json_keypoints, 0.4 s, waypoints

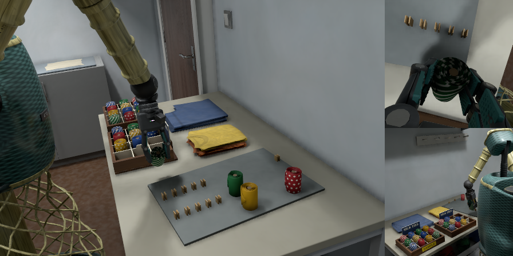R 582 -113 111, 7 -25 -97, -95 -30 1, 48. Base. Camera 721 -1089 630, -1 91 -41, 100 -3 -9
{"arm": {"points": [573.9, -83.4, 226.7, 614.7, -102.5, 110.4, 549.5, -123.1, 111.0]}, "base": [0.0, 0.0, 0.000]}

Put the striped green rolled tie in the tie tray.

{"arm": {"points": [572.4, -54.5, 209.4, 626.2, -119.2, 118.0, 564.5, -138.3, 118.0]}, "base": [0.2, 0.0, 0.000]}
